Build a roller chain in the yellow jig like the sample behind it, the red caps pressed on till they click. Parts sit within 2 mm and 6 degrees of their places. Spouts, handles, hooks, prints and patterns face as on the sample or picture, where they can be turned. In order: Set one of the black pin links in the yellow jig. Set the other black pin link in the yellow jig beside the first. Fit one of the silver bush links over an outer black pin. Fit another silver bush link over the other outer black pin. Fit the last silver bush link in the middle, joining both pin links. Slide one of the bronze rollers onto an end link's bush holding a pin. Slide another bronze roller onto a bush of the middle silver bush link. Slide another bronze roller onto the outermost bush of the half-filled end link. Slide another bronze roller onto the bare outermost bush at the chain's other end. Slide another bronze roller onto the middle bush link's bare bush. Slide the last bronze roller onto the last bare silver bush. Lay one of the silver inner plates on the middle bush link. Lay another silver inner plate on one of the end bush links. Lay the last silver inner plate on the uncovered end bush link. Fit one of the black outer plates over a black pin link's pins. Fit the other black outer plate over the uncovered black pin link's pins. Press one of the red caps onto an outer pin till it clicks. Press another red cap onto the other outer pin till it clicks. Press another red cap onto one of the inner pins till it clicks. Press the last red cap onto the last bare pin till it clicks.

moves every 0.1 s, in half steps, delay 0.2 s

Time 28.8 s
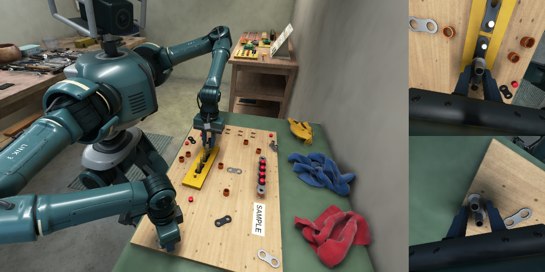C536 R474646326499600500457500590035e409571295 L504633416500600500406500533023e516547484

hold
L500502500
L500516500
L500530500
L500536500
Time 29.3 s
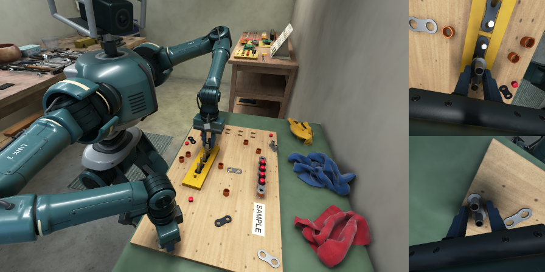C536 R474646326499600500457500590035e409571295 L504635416500600499406500533023e516547484

L500536500
L500526500
L500514500
hold
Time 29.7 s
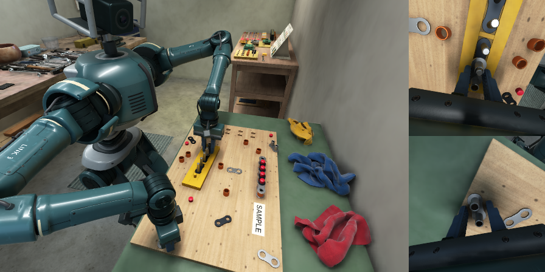C536 R474646326499600500457500590035e409571295 L504642416500600499406500533023e517551482

hold
R500504500500500500465 L500502500500500500510
L500502500500500500507
hold
hold
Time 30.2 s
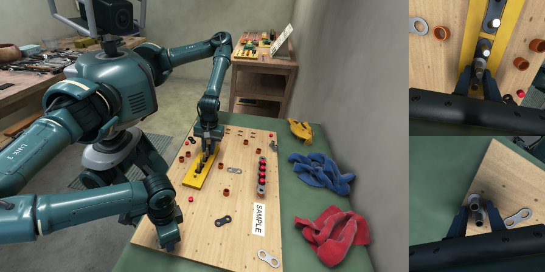C536 R474646326499600500457500590028e409571295 L504642416500600499406500533029e518551482

hold
hold
R500498500500498500500 L502494500
R500488502500494500500 L502480500
R505474514500488500500 L502456500500498500500
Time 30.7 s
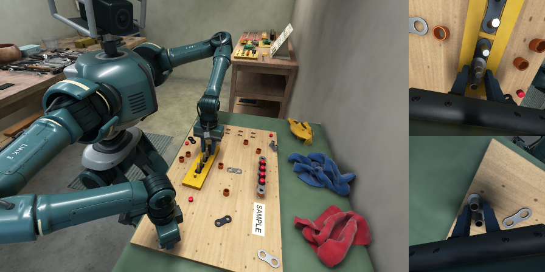C536 R474646326499600500456500590023e409571295 L504642416499600500406500533030e517551482

R510462532500482500500 L504430502500494500500
R515460551500478500500 L528432506500490500500e487464525
R520464567500478500500 L569462512500486500500
R524468579500478500500 L599490517500484500505
